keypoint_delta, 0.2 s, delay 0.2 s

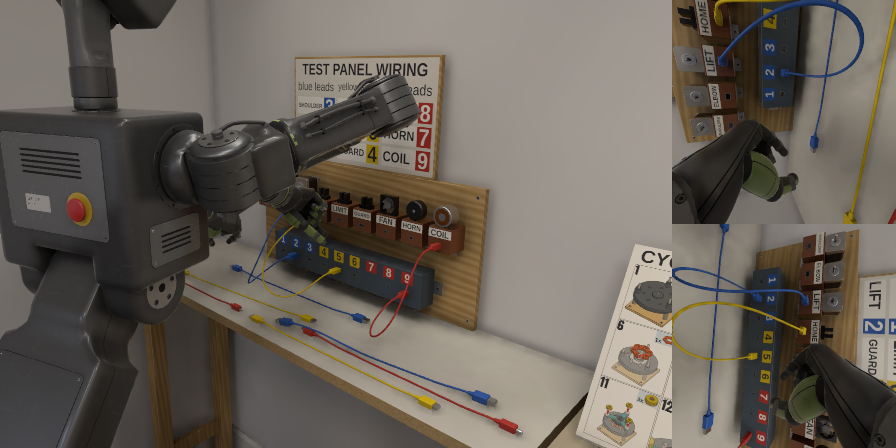R -27 338 1121, 70 72 -2, 4 -1 100, 16, tips 15 25 124, 15 69 125, 6 43 74, -10 40 66, -22 39 59. L -287 412 1305, -31 71 63, -90 0 -44, 16, tips 15 -25 124, 15 -69 125, 6 -43 74, -10 -40 66, -21 -39 59. Base. Camera 509, 0 27 96, 100 -1 0

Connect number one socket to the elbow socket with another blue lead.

R548544490483499458501499445t500500500i500500500m500500500r500500500l501500499 L533528513482500484469500489t500500500i500500500m500500500r500500500l500500500 B500500500
